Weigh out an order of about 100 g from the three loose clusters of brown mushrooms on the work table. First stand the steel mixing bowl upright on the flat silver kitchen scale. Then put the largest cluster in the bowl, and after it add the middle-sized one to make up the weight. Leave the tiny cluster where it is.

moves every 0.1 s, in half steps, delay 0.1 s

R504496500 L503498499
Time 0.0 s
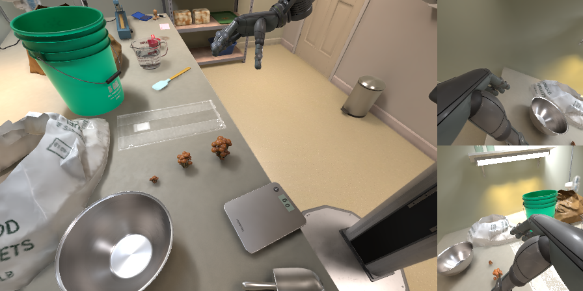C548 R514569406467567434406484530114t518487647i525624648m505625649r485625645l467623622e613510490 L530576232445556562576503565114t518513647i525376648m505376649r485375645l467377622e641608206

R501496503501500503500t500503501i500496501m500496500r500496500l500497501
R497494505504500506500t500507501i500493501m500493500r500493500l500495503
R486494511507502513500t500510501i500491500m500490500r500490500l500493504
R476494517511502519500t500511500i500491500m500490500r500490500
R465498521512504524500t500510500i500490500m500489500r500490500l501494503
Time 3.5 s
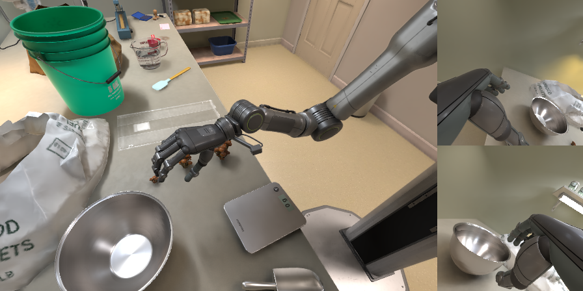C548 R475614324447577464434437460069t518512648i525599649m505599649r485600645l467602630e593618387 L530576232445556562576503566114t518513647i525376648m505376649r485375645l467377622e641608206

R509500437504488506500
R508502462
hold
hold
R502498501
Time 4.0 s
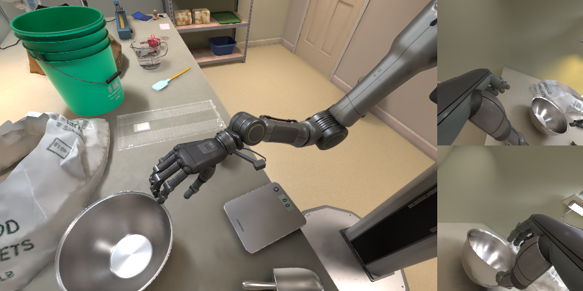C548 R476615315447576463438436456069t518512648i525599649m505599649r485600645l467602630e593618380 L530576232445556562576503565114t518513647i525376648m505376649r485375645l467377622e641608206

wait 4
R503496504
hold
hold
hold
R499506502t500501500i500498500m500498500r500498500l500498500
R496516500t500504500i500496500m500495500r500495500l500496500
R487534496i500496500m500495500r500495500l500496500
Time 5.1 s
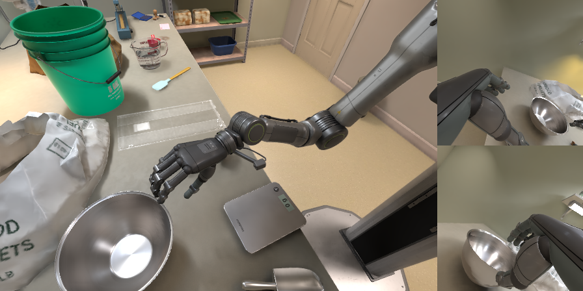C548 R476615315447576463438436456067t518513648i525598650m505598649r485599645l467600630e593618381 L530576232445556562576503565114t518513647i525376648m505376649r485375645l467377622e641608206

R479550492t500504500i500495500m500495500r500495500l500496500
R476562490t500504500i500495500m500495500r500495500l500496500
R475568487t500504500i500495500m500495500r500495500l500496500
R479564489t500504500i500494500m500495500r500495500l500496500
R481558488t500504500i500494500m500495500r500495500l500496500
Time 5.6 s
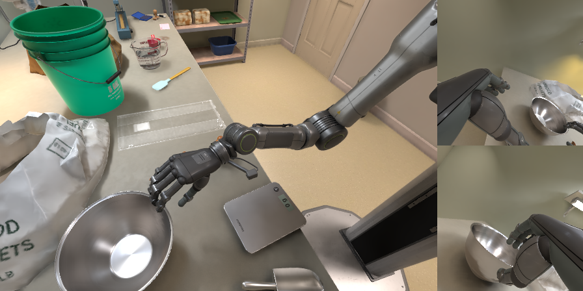C548 R472626313448576463438436456053t518519648i525590650m505589649r485590645l467593630e591617379 L530576232445556562576502565114t518513647i525376648m505376649r485375645l467377622e641608206

R488544492t500505500i500494500m500495500r500495500l500496500
R492530494t500505500i500494500m500495500r500495500l500496500
R496516498t500505500i500494500m500495500r500495500l500495500
Rt500505500i500494500m500495500r500495500l500495500
Rt500505500i500494500m500495500r500495500l500495500
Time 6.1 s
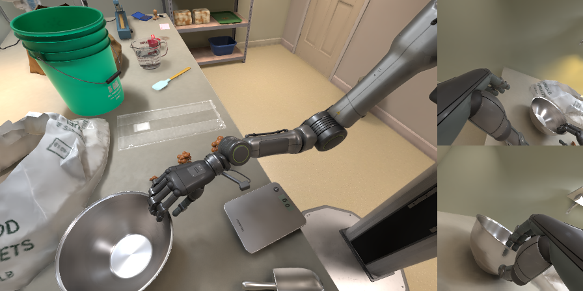C548 R469634312447576463438435456037t518526648i525580650m505581649r485582645l467586630e590616378 L530576232445556562576503565114t518513647i525376648m505376649r485375645l467377622e641608206

Rt499505500i500494500m500495500r500495500l500495500
Rt499506500i500493500m500495500r500495500l500495500
Rt500506500i500493500m500495500r500501500l500495500
Rt500506500i500493500m500495500r500502500l500494500
Rt500506500i500493500m500495500l501494500
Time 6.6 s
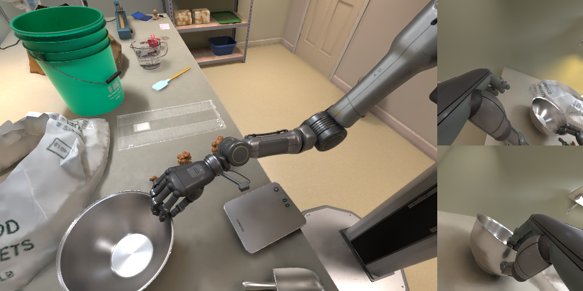C548 R469634312447576463438436456019t518534648i525570650m505573649r485578645l467578630e590616378 L530576232445556562576503565114t518513647i525376648m505376649r485375645l467377622e641608206

Rt500500499i500498500m500495500l501494500
R502498501t500500499i500498499m500495500l501500500
Rm500495499
Ri500499499m500494500
Rt501508498i500493498m500498499r500499500l500499500
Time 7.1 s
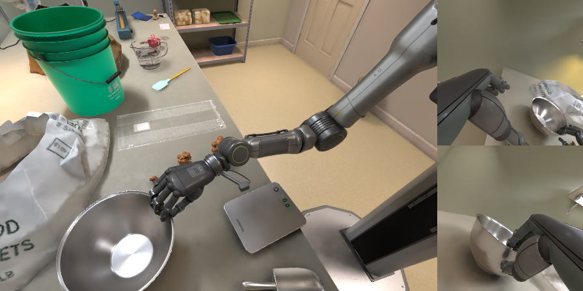C548 R469634312447576463438436456015t518534648i525568650m505567649r485579645l468575630e590616378 L530576232445556562576503565114t518513647i525376648m505376649r485375645l467377622e641608206

Rt502524493i499486495m500495497r500497499l500498499
Rt504538485i498479491m500491494r500495498l500498499
Rt505540482i498477489m501489493r500495498l500497499
Ri499476489m501488494l500499500
hold
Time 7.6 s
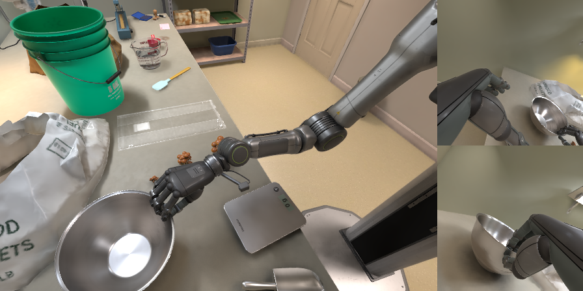C548 R469634312448577463437436456000t520549644i527563648m505563647r485574643l468573629e590616378 L530576232445556562576502565114t518513647i525376648m505376649r485375645l467377622e641608206

Rt503528486r500498500l500499500
Ri495478490l500498500
R502492501
R502480501
R504454502m501490495r500497500
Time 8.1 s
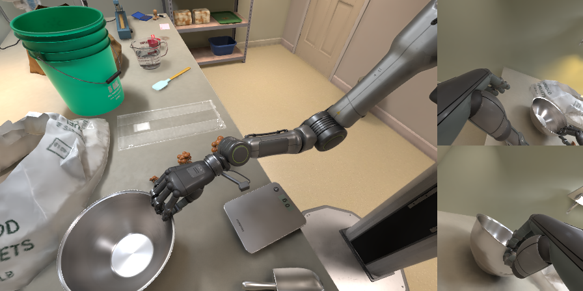C548 R469633312448577463438436455000t519549644i525563649m505563648r485573643l468572630e590616378 L530576232445556562576503565114t518513647i525376648m505376649r485375645l467377622e641608206

R507424504501498503500
R523402512500496504500
R549396527499490506500t503527487i498476489r501496499l500499500
R580414542499484506500
R606444556498478504500
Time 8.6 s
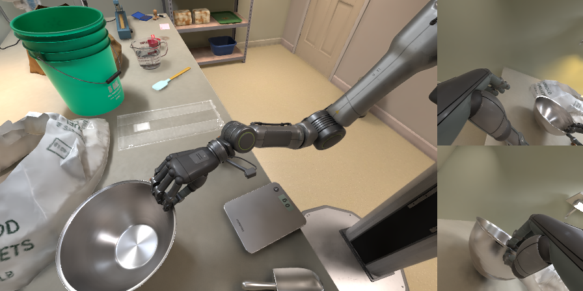C548 R475618314448576462440435452000t520549644i527564649m505563648r486572644l468571630e591617382 L530576231445556562576502565114t518513647i525376648m505376649r485375645l467377622e641608206

R625472563498476504500
R634490567497474501500
R636500568497472501500
R638502569497470501500
R638502569497470501500
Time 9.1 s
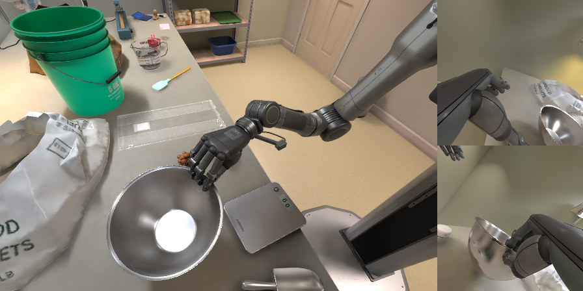C548 R500615327455576454449435443000t521549644i527564649m506563648r486572644l468571630e607622399 L530576232445556562576502565114t518513647i525376648m505376649r485375645l467377622e641608206

R638502569497470501500
R638502569497470501500
R638502569497470501500
R636502568497472501500t501527487i496476488r500496498l501499500
R634502567497472501500
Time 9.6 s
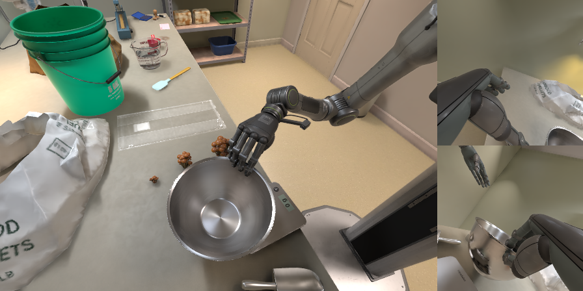C548 R527616340464576446461435434000t520549644i526564649m506563648r486572644l468571630e625621420 L530576232445556562576503565114t518513647i525376648m505376649r485375645l467377622e641608206

R623502562496474500500
R609502555496476500500
R586500543496482500500
R561500531498486499500
R538498519
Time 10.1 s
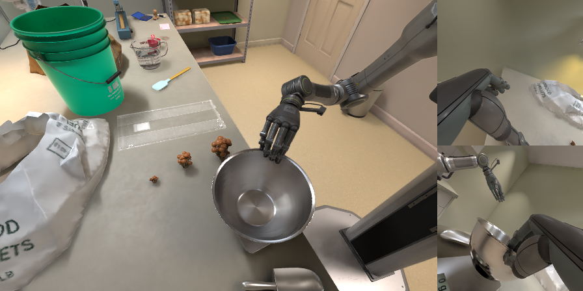C548 R547616349472576441471435430000t519549644i523564649m505563648r486571644l469570630e638615437 L530575232445556562576503565114t518513647i525376648m505376649r485375645l467377622e641608206

R520498510
R511498505497498501500t502526488l499500500
hold
hold
R503498499495500502500
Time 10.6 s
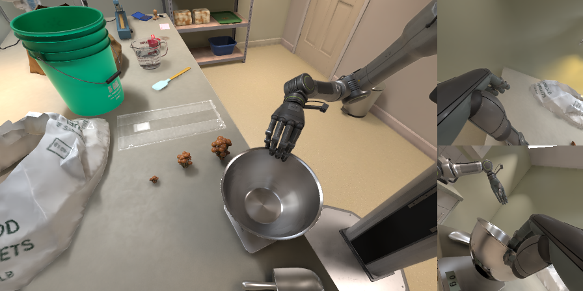C548 R550616351474576441472435429000t519549644i523564649m505563648r486571643l468570630e640614440 L530576232445556562576503565114t518513647i525376648m505376649r485375645l467377622e640608206

hold
hold
R502496501
hold
hold
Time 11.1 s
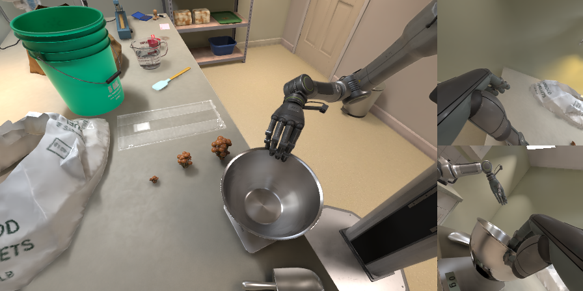C548 R550616350474576440472434430000t519549644i523564649m505563648r486571643l468570630e640614439 L530576232445556562576503565114t518513647i525376648m505376649r485375645l467377622e640608206

R503506499495500502500t502525489l499499500
R506516496491500504500
R507536495488500505500
R508550493486500506500
R507554495
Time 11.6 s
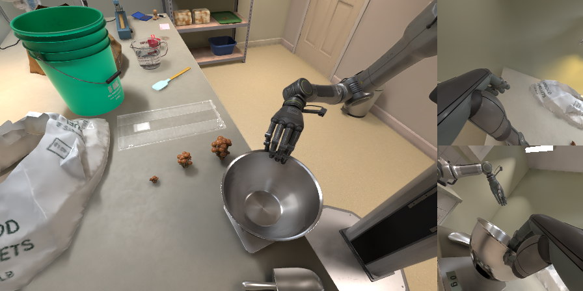C548 R550621350472572437473431433000t519549644i523564649m505563648r486571643l467570630e644616436 L530576232445556562576503565114t518513647i525376648m505376649r485375645l467377622e640608206

R504548497
R503534499
R502524501i499475488r500497499l500498500
R503512499
hold
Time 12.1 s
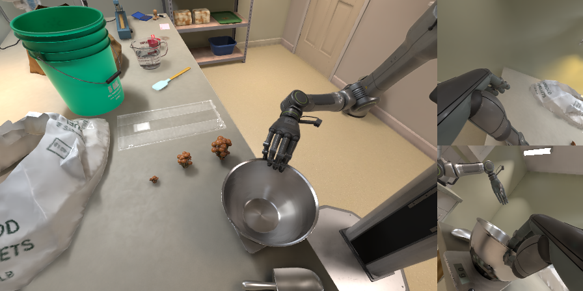C548 R550629349472571435474429434000t520549645i526564649m505563648r486571644l467569630e647618432 L530576232445556562576503565114t518513647i525376648m505376649r485375645l467377622e640608206

Ri497477489l500498500
R504498502
hold
Rl501497499
R502500501500500500500t500513495i499487495m500495497r500498499l501499500
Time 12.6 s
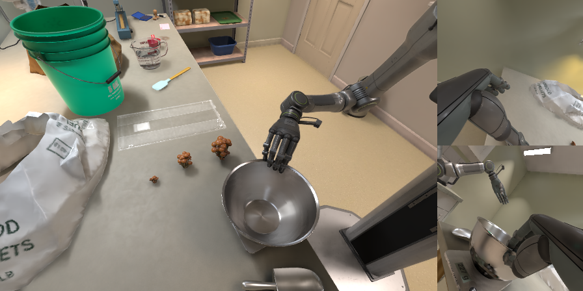C548 R551629349472571435474429434000t520549644i524564649m505563648r485571644l467569630e647618432 L530576232445556562576503565114t518513647i525376648m505376649r485375645l467377622e640608206

Rt501500500i501500500m500499500r500501500l500501500
Rt500499500m500501500
Ri500500499r500501500l500501500
Rt500499500i499500499m500501499r500501500l500501500
Rt500498500r500501500l500502500
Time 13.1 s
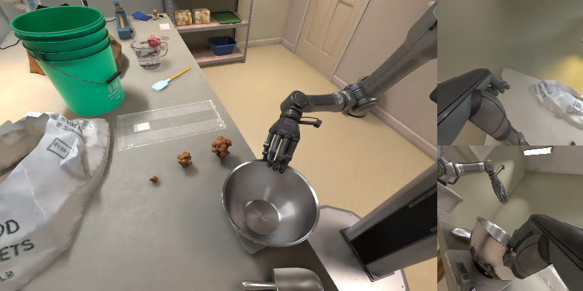C548 R551629349472571435474429434000t520548644i525567649m505565649r485573644l467570630e647618432 L530576232445556562576503565114t518513647i525376648m505376649r485375645l467377622e640608206

Rt500494501i500504500m500505500r500505500l500504500
Rt499485503i500512500m500512500r500508500l500510500
Rt498477503i500515499m500515500r500512500l500512500
Rt498474504i500511500m500512501r500510501l500510500
Rt498478502r500505501
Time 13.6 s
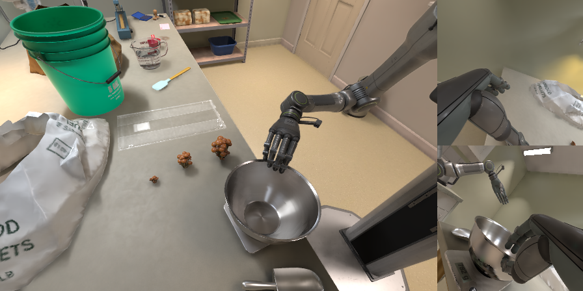C548 R551629349472571435474429434035t518528647i525581649m505580649r485585644l467583630e647618432 L530576232445556562576503565114t518513647i525376648m505376649r485375645l467377622e640608206

Rt499485501
Rr500498500
Rt500505500r500497500
Rt501512500
Rt501513500r500498500
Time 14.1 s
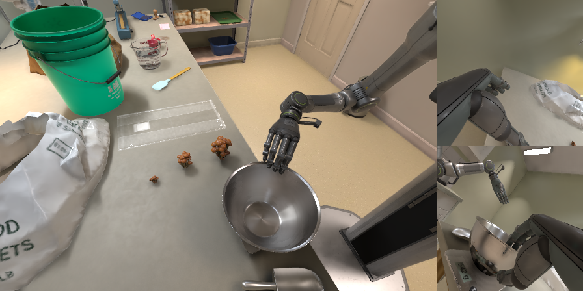C548 R551629349472571435474429434044t517520648i525582649m505582649r485584645l467585630e647618431 L530576232445556562576503565114t518513647i525376648m505376649r485375645l467377622e640608206

Rt500509500
hold
Rt500502500
hold
R504492502t500497500i500503500m499503500r500503500l500504500
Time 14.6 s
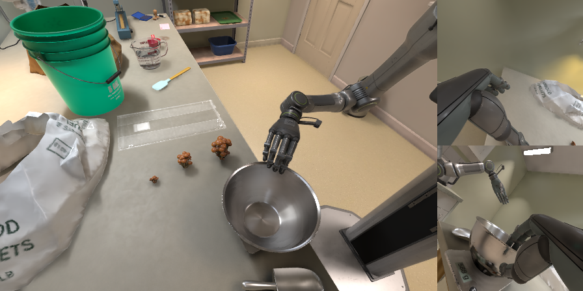C548 R551629349472571435474429434036t518529648i525582649m505582649r485584645l467585630e647618431 L530576232445556562576503565114t518513647i525376648m505376649r485375645l467377622e640608206

R504482504t500493500i500507500m499507500r500507500l500507500
R507460513t500490500i500509500m500510500r500509500l500510500
R510436521t500489500i500510500m500511500r500510500l500510500
R498428539504504504500t500489500i500511500m500511500r500510500l501507500
R478442563511510510500t500489500i500511500m500510500r500511500l500509500
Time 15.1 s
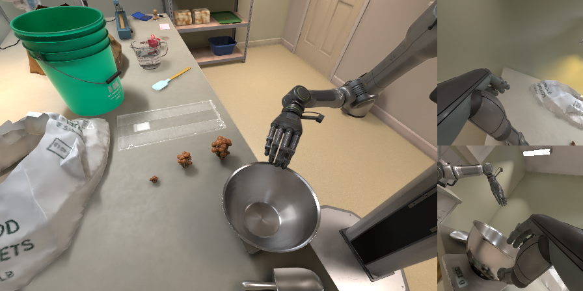C548 R551621352471571436474430434063t518516648i525596649m505596649r485597645l468598630e646614439 L530576232445556562576503565114t518513647i525376648m505376649r485375645l467377622e640608206

R454470582519518516500t500489500i500511500m500510500r500511500l500510499
R436500591523522521500t500489500i500510500m500511500r500511500l499510497
R426520595527524522500t500489500i500510500m500511500r500510500l500509496
R421532595527524522500t500490500i500510500m500510500r500509499l500509496
R421538595529524523500l499508497
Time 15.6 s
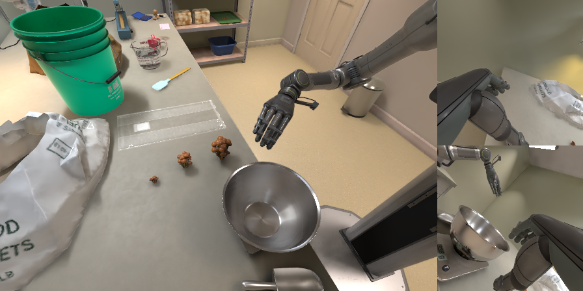C548 R539621370455575451473437428098t517498648i525614650m505614650r485614645l468610628e641604455 L530576232445556562576503565114t518513647i525376648m505376649r485375645l467377622e640608206

R423538591526524524500r500503500l499507497
R430536586525524522500l499504498
R439530572521520520500
R453524557517516515500
R467516539514512512500
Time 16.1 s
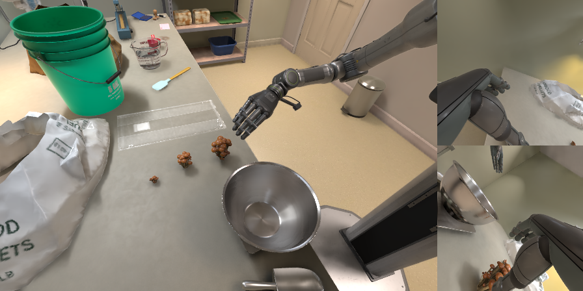C548 R525627387440574470470445422104t517495648i525617649m505616650r485617645l468613627e639600459 L530576232445556562576503565114t518513647i525376648m505376649r485375645l467377622e640608206

R480510526
hold
hold
hold
hold
hold
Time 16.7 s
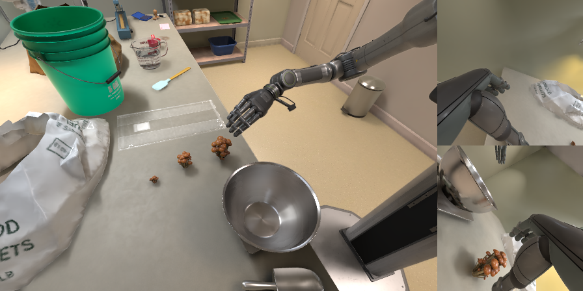C548 R522629390437573475469447421104t517495648i525617649m505616650r485617645l468613627e638600459 L530576232445556562576503565114t518513647i525376648m505376649r485375645l467377622e640608206

hold
hold
R502498496
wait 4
R497504496
R490512493
R477528488
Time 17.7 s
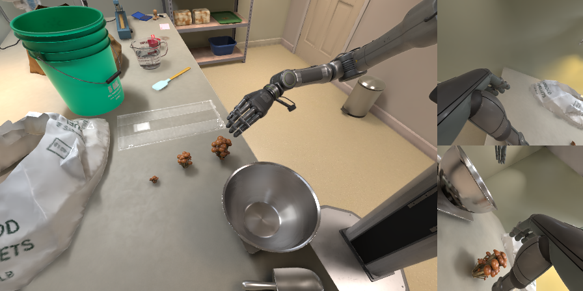C548 R521629390437573475469447421104t517495648i525617649m505616650r485617645l468613627e638601458 L530576232445556562576503565114t518513647i525376648m505376649r485375645l467377622e640608206

R463540484
R456550480
R452552480
R456552480
R462546483
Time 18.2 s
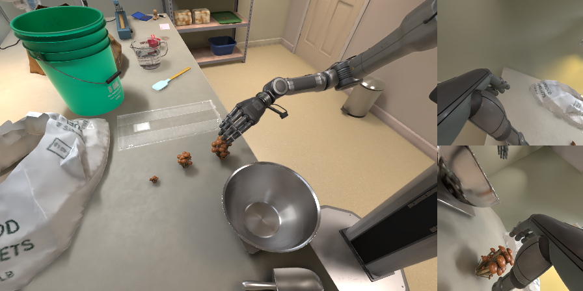C548 R514638387437573475469447421104t517495648i525617649m505616650r485617645l468613627e631608449 L530576232445556562576503566114t518513647i525376648m505376649r485375645l467377622e640608206

R471534487
R479524492
hold
R496506498
hold
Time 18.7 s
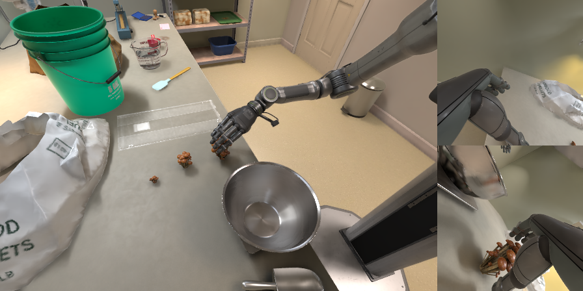C548 R508644384437573475469447421104t517495648i525617649m505616650r485617645l468613627e628611444 L530576232445556562576503565114t518513647i525376648m505376649r485375645l467377622e641608206

hold
hold
Ri500499500m500499500r500499500l499497501
Rt500503500i500496500m500496500r500496500l499494502
Rl499494502
Rt500503500i500496500m500496500r500496500l499496500
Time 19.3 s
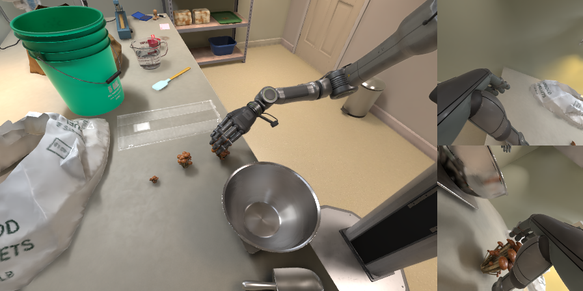C548 R508644384437573475469447421099t518497648i525614650m505614649r485614645l468605630e628611443 L530576232445556562576503565114t518513647i525376648m505376649r485375645l467377622e641608206

Rt500503500i500496500m500496500r500496500l499499499
Rm500496500r500496500l499501499
Rt500503500i500496500m500496500r500496500l499503498
Ri500496500m500495500r500495500l499504498
Rt500502500i500496500m500495500r500495500l499504498
Rt500502500i500496500m500495500r500495500l499509498
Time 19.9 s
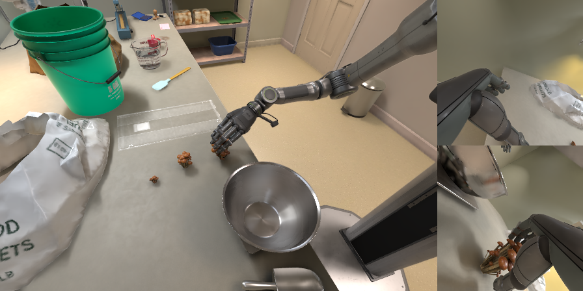C548 R508644384437573475469447421086t518502649i525606649m505606649r485606645l469598632e628611443 L530576232445556562576503565114t518513647i525376648m505376649r485375645l467377622e641608206

Rt500502500i500496500m500495500r500495500
Rt500502500i500496500m500495500r500495500
Rt500502500i500496500m500495500r500495500
Rt500502500i500496500m500495500r500495500
Rt500502500i500496500m500494500r500495500
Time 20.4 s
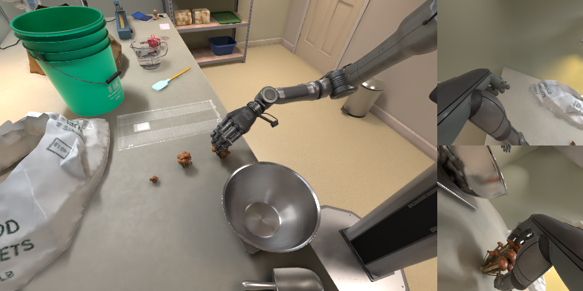C548 R508644384437573475469447421076t518505649i525600649m505598650r485598645l468605630e628611444 L530576232445556562576503565114t518513647i525376648m505376649r485375645l467377622e641608206

Rt500502500i500496500m500494500r500495500
Rt500503500i500496500m500499500r500495500
Rt500498500i500495500r500495500
Rt500500499i500499500m500498499r500497500
Rt500505500i500498500m500496499
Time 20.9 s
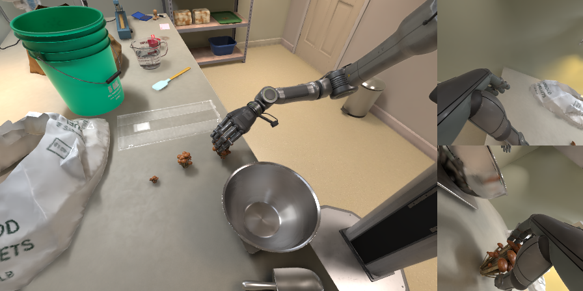C548 R508644384437573475469447421072t518505648i525595650m505595650r485590645l468605630e628611444 L530576232445556562576503565114t518513647i525376648m505376649r485375645l467377622e641608206

Rt501510500i500496499m500496499
Rt500510500i500495499
Rt500511500i500493499m500494499r500499500
Rr500497500
Rt500511500
